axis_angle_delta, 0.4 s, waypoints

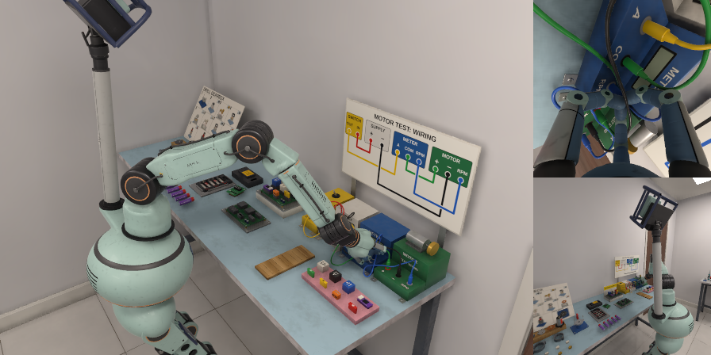R 557 -435 63, 74 0 -67, 67 -1 74, 0, tips 0 -3 128, 9 4 133, -10 3 133. Base. Camera -393 -1224 998, 49 73 -48, 82 -57 -2

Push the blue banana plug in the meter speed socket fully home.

position: 0.0 -0.1 -0.1; rotation: -0.28 0.96 -0.08 0.2; gripper: 1.7; thumb: 0.0 1.3 -1.0; index: -2.6 -1.4 -2.8; middle: 2.8 -1.4 -2.9
